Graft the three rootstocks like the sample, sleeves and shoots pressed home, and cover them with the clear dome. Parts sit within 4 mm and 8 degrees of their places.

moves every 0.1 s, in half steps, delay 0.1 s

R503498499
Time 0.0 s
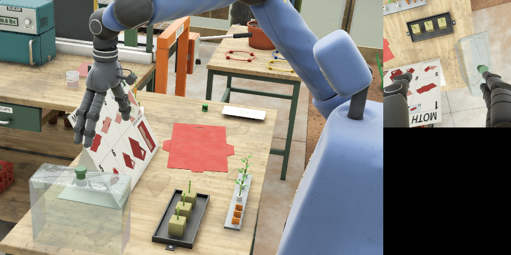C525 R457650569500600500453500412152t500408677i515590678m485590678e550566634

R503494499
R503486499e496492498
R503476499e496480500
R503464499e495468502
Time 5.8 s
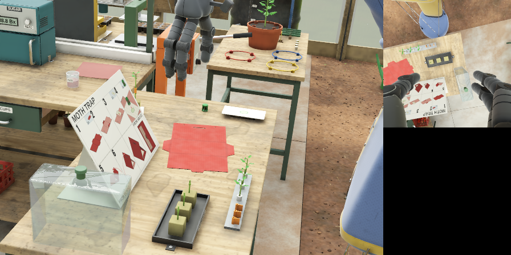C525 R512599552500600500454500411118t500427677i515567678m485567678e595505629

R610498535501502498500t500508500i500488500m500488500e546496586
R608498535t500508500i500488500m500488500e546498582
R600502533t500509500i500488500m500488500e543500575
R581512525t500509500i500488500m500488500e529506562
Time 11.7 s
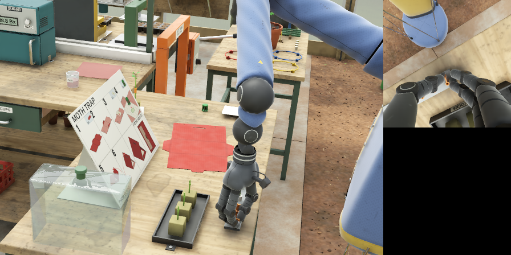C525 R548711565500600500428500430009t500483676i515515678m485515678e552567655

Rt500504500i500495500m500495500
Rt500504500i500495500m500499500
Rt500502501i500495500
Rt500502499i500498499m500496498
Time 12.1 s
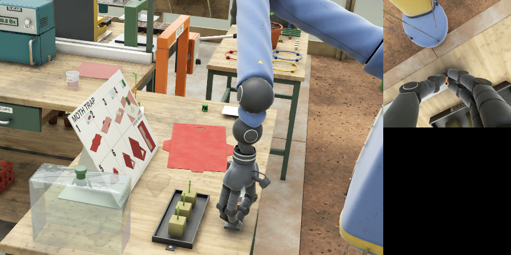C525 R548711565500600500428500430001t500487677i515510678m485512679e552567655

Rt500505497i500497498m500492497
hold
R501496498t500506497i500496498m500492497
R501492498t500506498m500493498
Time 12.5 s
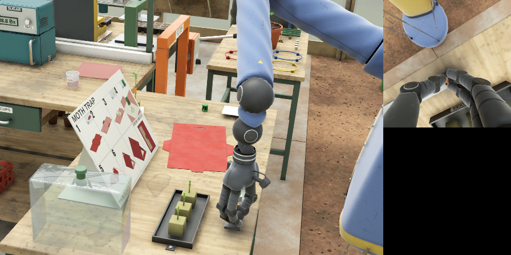C525 R548711565500600500428500430000t500488676i515507677m485511678e552567655

R501486498i500497499
R502480496
R502474496
R499474497
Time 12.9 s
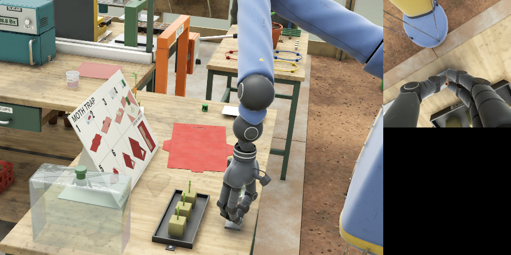C525 R548709565500600500428500430000t500488676i515507677m485511679e553565656

R499482497
R501490498
Re504496502
hold
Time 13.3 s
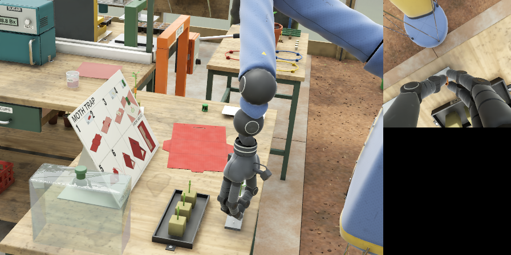C525 R548705565500600500428500430000t500488676i515507677m485511679e554563657

hold
hold
R501492498
R499480497
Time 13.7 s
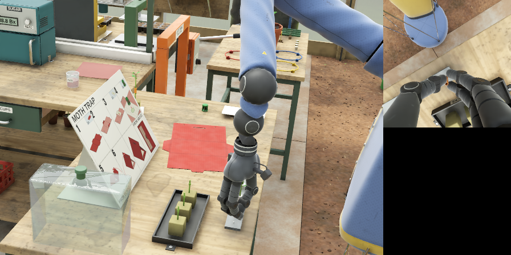C525 R548705565500600500428500430000t500488676i515507677m485511679e555562656

R496456496500494500500
R492436494500484500500i500498500m500492497e527454509
R481424493499468502500e534444508
R471426490499452502500e534446504
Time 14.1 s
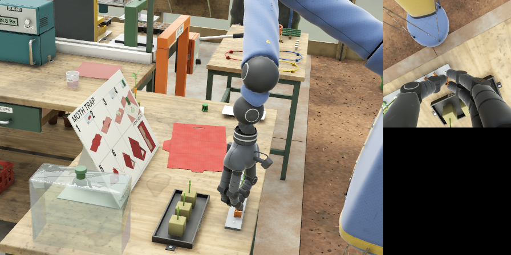C525 R546695564500600500434500425000t500488676i515507678m485510679e558556657

R463448488500440500500e521464497
R459470488500434500500t500507497i500497498m500491496e511478492
R456488489499432502500t500508497i500496498e503488490
R456496489497430501500m500490496e499492488
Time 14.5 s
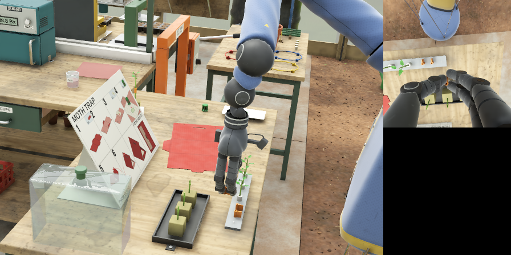C525 R538686563499600499472499404000t500488676i515507678m485510678e563547656

R459500488497430501500e498494486
R459498488497432501500e497494483
R459498488499432502500e497494483
R457498487497430501500e496494478
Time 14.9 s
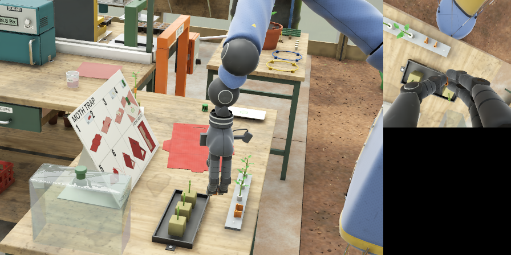C525 R529686561501600497522497402000t500489676i515507677m485510678e563545653

R457500487497430501500e495494475
R456498489497430501500e496490473
R459498488497432501500e496490469
R459498488500430500500
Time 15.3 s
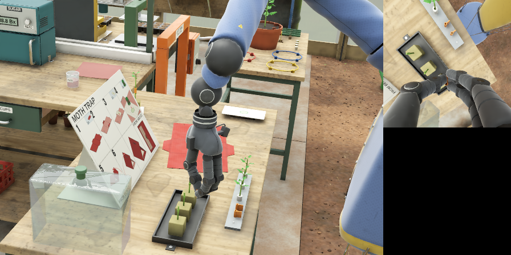C525 R520686559503600496566495425000t500489676i515507677m485510678e562543647

R457498487500430500500
R457498487499432502500
R463504488499440502500e495492457
R472508493500452500500e494496459
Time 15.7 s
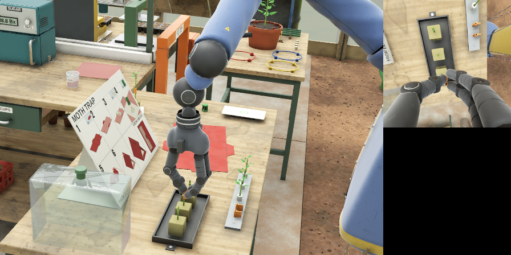C525 R511686557505600497594494465000t500489676i515507677m485510678e561541638

R483508494500470500500e495500475
R491504495499484502500
R499502497499494502500t500507497i500498499m500491496
Rt500506498i500499500m500492497
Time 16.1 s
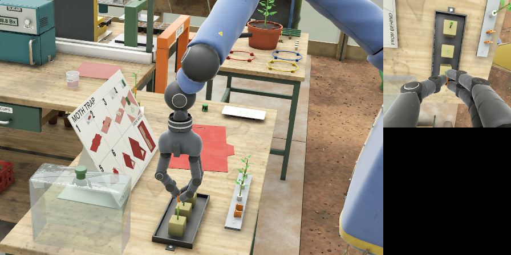C525 R508688556506600498599494485000t500489676i515507677m485510678e560540632

R503498499500500500500
hold
R501498498m500492496
R501500498500498500500
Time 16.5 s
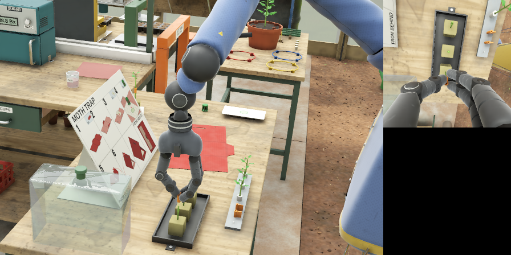C525 R508688556506600497599494485000t500489676i515508678m485510679e560540632

R501504498
R501510498503494499500
R502514496503492499500
R502512496
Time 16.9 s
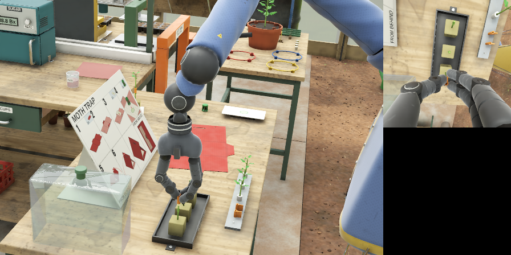C525 R508690556507600498599493488000t500489676i515508678m485510678e560540631

R502510496500496500500
R503508499
R503508499
R501508498
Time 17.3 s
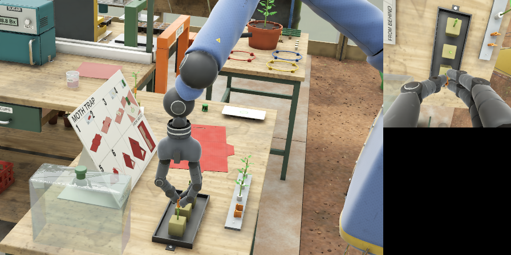C525 R508692556507600499599493490000t500489676i515508678m485510678e559542630

hold
hold
hold
R504500497
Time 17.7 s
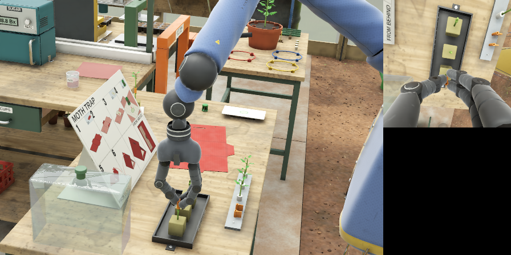C525 R508693556507600499599493490000t500489676i515508678m485510678e558542630

R504504497
R501508498
R501510498t500507497m500491497
R502508496t500508496i500497498m500491496
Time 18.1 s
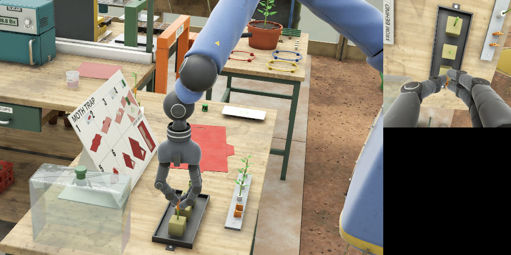C525 R508694556507600499599493490000t500489676i515508678m485510678e558543630

R502508496t500508496i500496498m500490496
hold
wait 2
R502502496t500504498i500498499m500495498
R502498496t500500501i500499500m500499500
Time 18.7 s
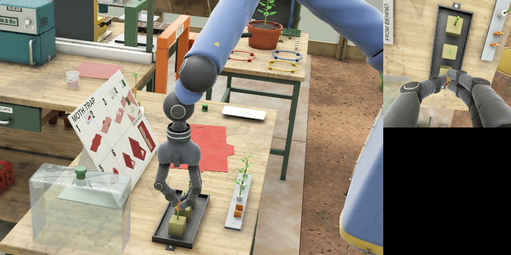C525 R508694556507600498599493490000t500489675i515507677m485510678e557544630

Rt500499500i500502500m500501500
R502498496t500498500i500503500m500503500
R502492496t500496500i500504500m500504500
R504486497t500492500i500511500m500508500
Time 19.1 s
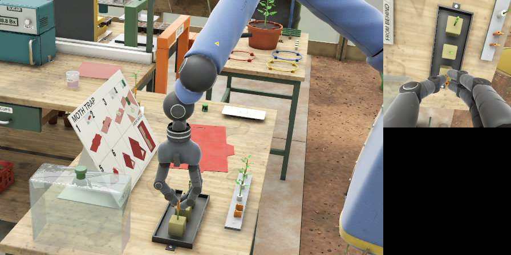C525 R508694556507600499599493490001t500487676i515509677m485512678e558543630

R507482499500506500500t500491500
R513482505500516500500t500494500e509492513
R524488510500532500500t500498501
R537492516502548501500t500503501i500498501m500498500
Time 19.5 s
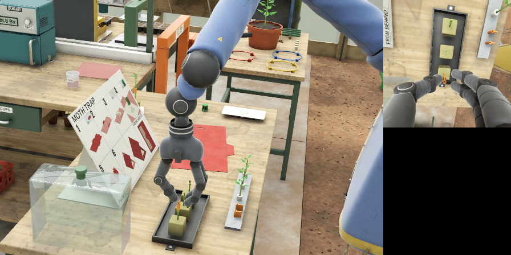C525 R510691556507600498598493482018t500478676i515519678m485519678e559542631

R546496519501560503500t500501500i500499500m500498499
R551498519501564503500t500505498i500496499m500495499e505514561
R554500521502568501500t500506498i500495499m500494499e506514555
R553498520502568501500t500501500i500499500m500500501e508512551
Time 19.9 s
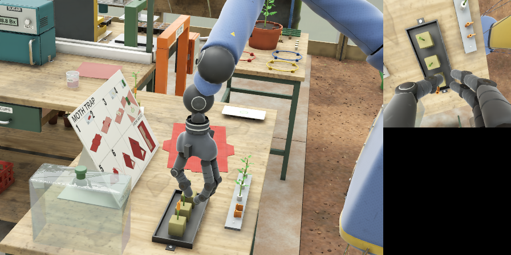C525 R519691560503600497582495443013t500481676i515517677m485516677e561543643

R553500520502568501500t500501500i500499500m500499500e509514549
R553498520503570499500t500498502i500502501m500503501e509514545
R553500520503570499500t500499501e507514539
R553500520503570499500e507512535
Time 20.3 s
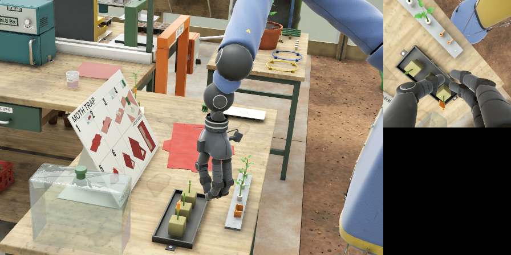C525 R531691566501600497539497408011t500482677i515516678m485516678e563546655

R551502519503570499500e506512532
R551508519503568499500e503516526
R551524519503568499500e495526524
R551538519503566499500e488536523
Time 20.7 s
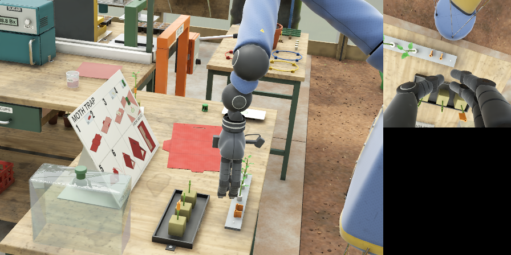C525 R540692570499600499496499400012t500482677i515516678m485517678e565547659

R546544516502560496500e486540520
R537536512501548498500
R524522505501532498500
R514508503500516500500
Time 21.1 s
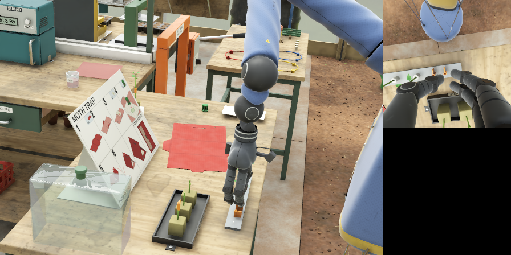C525 R549700573500600500458500409012t500482677i515516678m485517678e562554663

R505500498500506500500
hold
hold
hold
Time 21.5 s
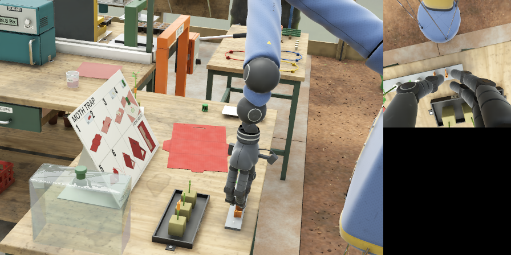C525 R550701574500600500454500411012t500482677i515516678m485517678e562555664

R501504498
R501512498
R501522498
R501528498
R503528499
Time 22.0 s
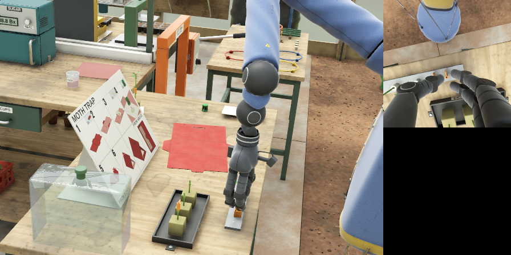C525 R550704574500600500454500411012t500482677i515516678m485517678e560558664

R503524499
R501522498e490514493
R501520498e491512491
R502514496e493514496
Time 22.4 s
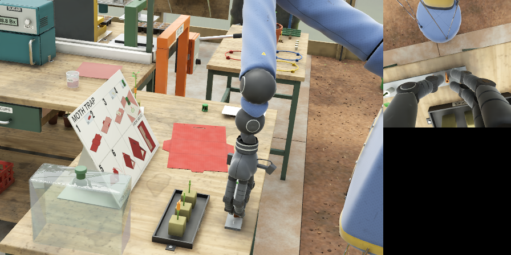C525 R550709574500600500454500411012t500482677i515516678m485517678e558562663

R502506496
hold
hold
Rt500504500i500496500m500495500
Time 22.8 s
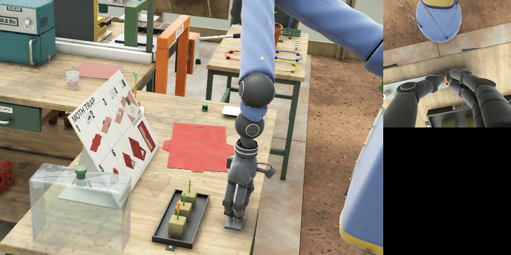C525 R550712574500600500454500411012t500482677i515516678m485517678e557563662

Rt500505500i500495500
Rt500505500i500495500m500494500
Rt500505500i500495500m500494500
Rt500505500i500495500m500494500
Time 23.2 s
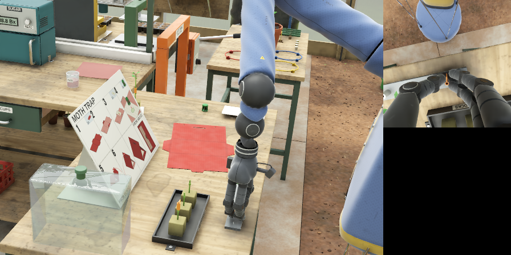C525 R550711574500600500454500411004t500486677i515513678m485513678e557563662

Rt500501500i500499500m500498500
Rt500504498i500498499m500496498
R501500498t500507496i500496497m500493496
Rt500510495i500494497m500491496
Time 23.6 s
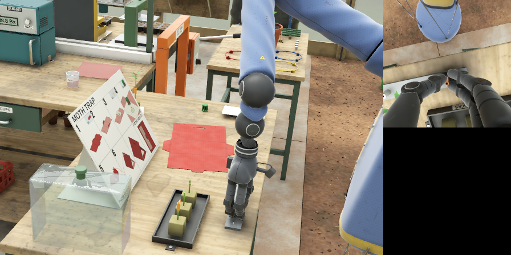C525 R550711574500600500454500411001t500488677i515510678m485511679e557563662

R501496498
R501492498t500506497i500497499m500493497
R501486498t500506498m500492497
R502480496
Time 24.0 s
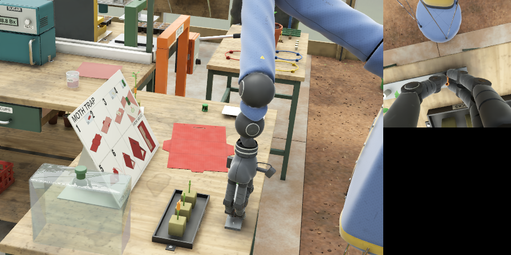C525 R550711574500600500454500411000t500489676i515508677m485511679e557563663

R502474496
R499476497
R499482497
R501490498
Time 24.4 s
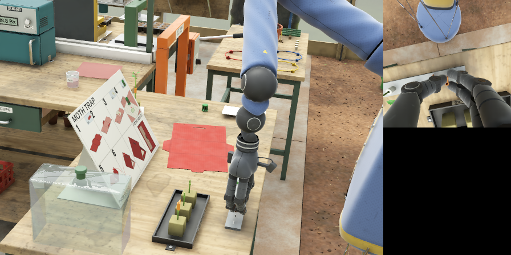C525 R550707574500600500454499411000t500489676i515509677m485511679e559560663

hold
hold
R500498496
hold
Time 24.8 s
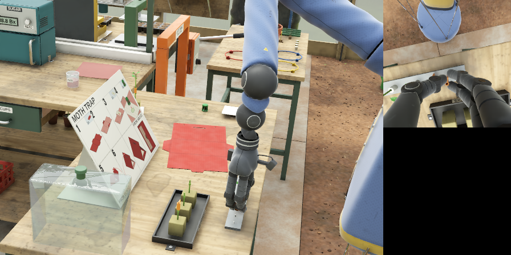C525 R550706574500600500454500411000t500489676i515509677m485511679e560559664

hold
R501492498
R501482498
R496458498500494500500i500498500e521468506
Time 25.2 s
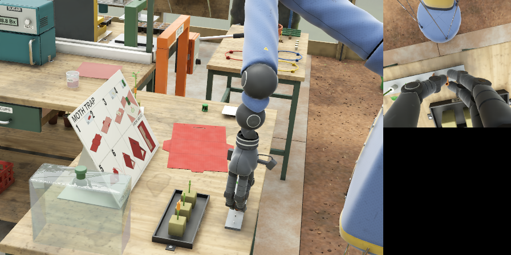C525 R550704574500600500454500411000t500489676i515509677m485511679e560558664

R490438497500486500500
R479424496500470500500
R471426496500454500500
R461444498499442502500e528462503
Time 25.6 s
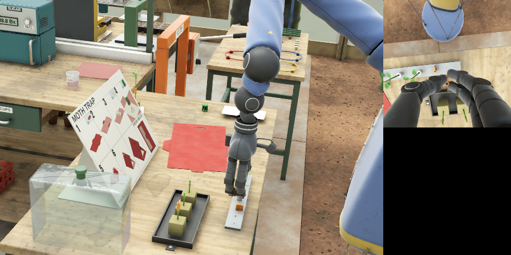C525 R547692574500600499468499405000t500489676i515509678m485511679e565550665

R453466496497436501500t500508497i500496499m500490496e516476499
R453486496498434499500t500509496i500496498e504490496
R451496495497432501500i500495498m500489495e499496493
R453500496497432501500e496498489
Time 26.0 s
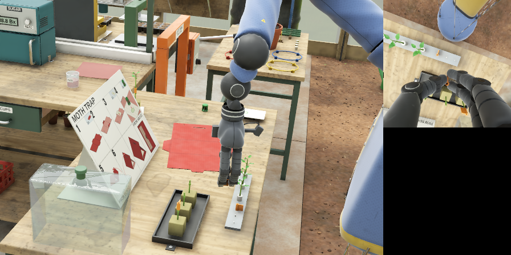C525 R537686574501600498514497401000t500489676i515508678m485511679e569544664

R454498494497434501500i500496498e496496487
R454498497498432499500e494496481
R453498496498432499500e493496478
R453502496498432499500e489496472
